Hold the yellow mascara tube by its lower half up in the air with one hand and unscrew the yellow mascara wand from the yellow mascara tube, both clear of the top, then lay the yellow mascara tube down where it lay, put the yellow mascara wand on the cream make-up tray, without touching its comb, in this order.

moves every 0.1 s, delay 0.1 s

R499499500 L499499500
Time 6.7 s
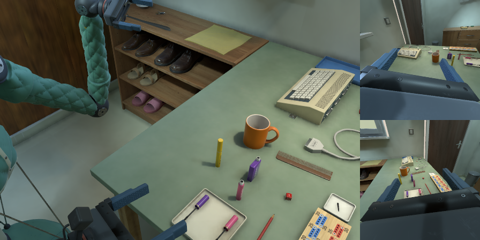C539 R490613329580507560560479422110e388709248 L467597505596507472472535411110e394715535

L499499499
L501498496501502500500
L504498491502504500500
L508498485502506500500
L512499479503508500500
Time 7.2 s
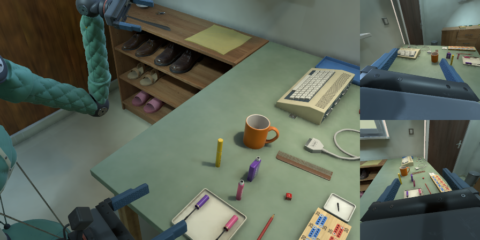C539 R490613329580507560560479422110e388709248 L469597502595508469468537413110e396714535

L514499473504511501500e507493503
L517501466505513501500e508490505
L518502461505515501500e510489505
L519503456505518501500e512488503
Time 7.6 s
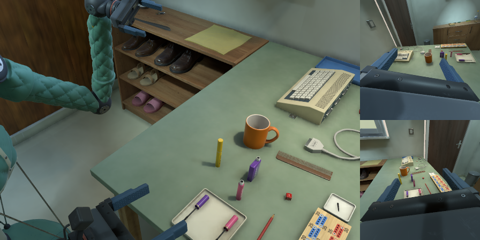C539 R490613329580507560560479422110e388709248 L476597490588511455454541421110e400710537

L519505452506519501500e513486504
L519508449506520502500e514484504
L518511447505521503500e515483505
L517513446504521503500e515482505
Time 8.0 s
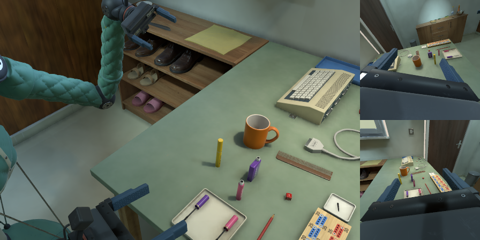C539 R490613329580507560560479422110e388709248 L485601469572519433433545441110e406703540

L516517446503521503500e514482505
L516520447503521504500e514480506
L515524449502520505500e513479506
L514527453501519506500e513479506
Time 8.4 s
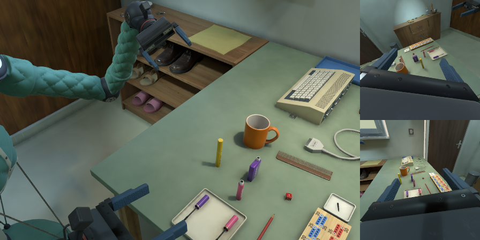C539 R490613329580507560560479422110e388709248 L493609446548526416417543466110e411694543

L513530457500517507500e512480506
L514532462499515508500e511479507
L515534467498512508500e510479507
L516537473498510508500e509479507
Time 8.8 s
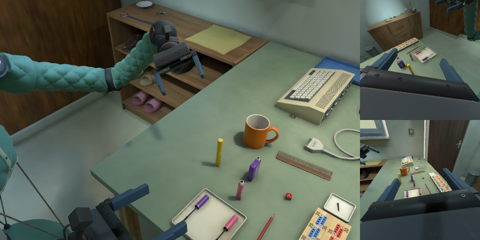C539 R490613329580507560560479422110e388709247 L500622429524529407407534487110e416684546

L517540478498508509500e508480506
L518539484498506509500e507480506
L519541489498504509500e506481506
L519541494498502508500e505482506
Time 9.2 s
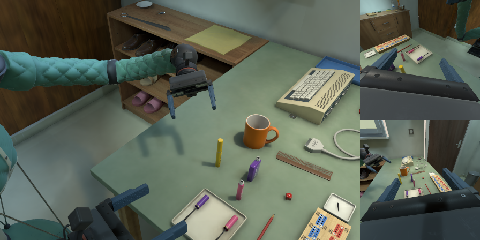C539 R490613329580507560560479422110e388709247 L508640420509528405402521497110e418675550

L518539499499500508500e504485505
L518538503499498507500e504485505
L517535506499497506500e503487504
L517533509500496506500e503488503
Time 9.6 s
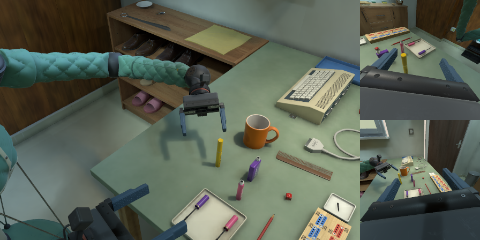C539 R490613329580507560560479422110e388709247 L516657420507527404401510496110e419668553

L515530510500496505500e503489502
L512526509500497504500e503492501
L511522510500497503500e503495500
L509518509500497503500e503495500
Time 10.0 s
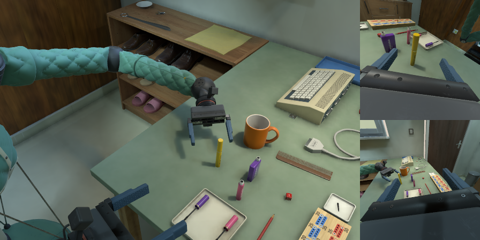C539 R490613329580507560560479422110e388709247 L522670424509527404400502491110e419664555

L506513507500497502500e503496499
L504507505
hold
hold
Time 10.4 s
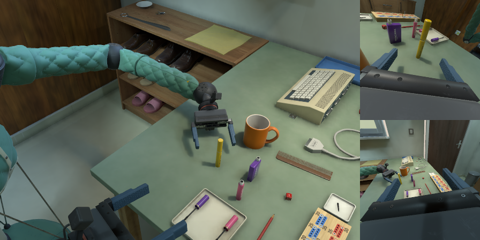C539 R490613329580507560560479422110e387709247 L525675427512527404401500488110e418663556

L499498499501500500500
hold
hold
R500499502503500502460 L499500497500500500460
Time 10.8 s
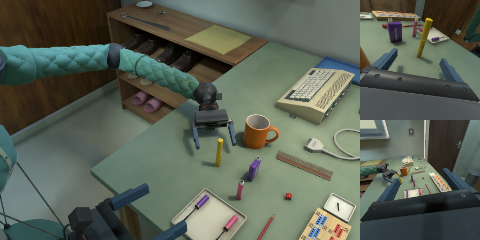C539 R490613329580507560560479422110e387709247 L525675426512528405401500488110e418662556

R501500505506499504460 L500501493500500500460
R503502510511499508460 L501504486500500500460
R505503514516498512460 L501506481500500500460
R507504517520498516460 L501507478500500500474
